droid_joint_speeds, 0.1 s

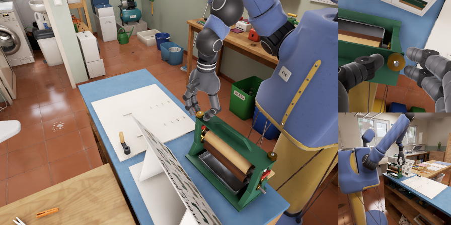R joints 142 14 -122 124 -49 33 -100, 556 25 1110, 0 -1 -100, 46 -89 1, 31, tips 0 -28 176, 15 26 178, -15 26 177. Torso joints 644. Base. Camera 830 580 1595, -21 -75 -62, -96 27 0

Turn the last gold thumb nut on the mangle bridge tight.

[0.09, -0.06, -0.10, 0.03, 0.15, 0.00, -1.82, 0.79, 0.000, 0.000, 0.000, 0.000, 0.000, 0.000, 0.000, 0.000, 0.000, 0.002, 0.000, 0.000, 0.00]
